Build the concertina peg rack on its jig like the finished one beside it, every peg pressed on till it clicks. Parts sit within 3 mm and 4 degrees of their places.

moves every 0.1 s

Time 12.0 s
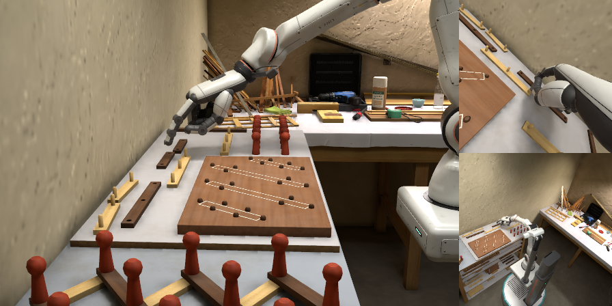C514 R484579576483599497403483481000t547611634i541656673m508558591r486553584l469553578e615479562

R494505461
R495504469
R497502478
R499500490
hold
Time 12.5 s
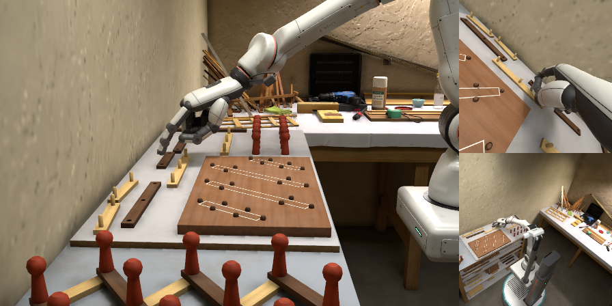C514 R482581564483598496404483480000t547611634i541656673m508558591r486553584l469553578e615479559

hold
R501499501500500500500
hold
hold
R501499500
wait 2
R501506500
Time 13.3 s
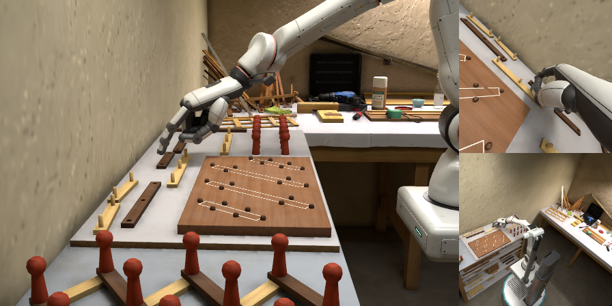C514 R482581564483598496404483480000t547611634i541656673m508558591r486553584l469553578e615479559

R500513499
R500516499
R502513500
R507506502
R511502502
